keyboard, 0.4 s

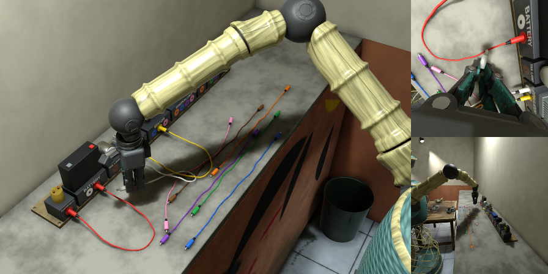R -189 954 866, -2 100 -1, -36 0 93, 10. Base. Camera 2053, 0 67 74, 100 0 0

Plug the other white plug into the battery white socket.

> a34 f6 s28 e34 j1 x10
